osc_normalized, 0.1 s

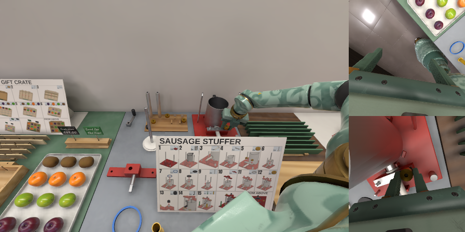R 411 -524 72, 21 -2 -98, -63 -77 -12, 29. L 301 442 342, 0 0 -100, 0 -100 0, 110. Base. Camera 117 -41 625, 63 -36 -69, -49 -87 0

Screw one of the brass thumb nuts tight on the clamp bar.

[0.000, 0.000, 0.000, -0.058, 0.006, 0.271, 0.20, 0.000, 0.000, 0.000, 0.000, 0.000, 0.000, -1.00, 0.000, 0.000, 0.000]
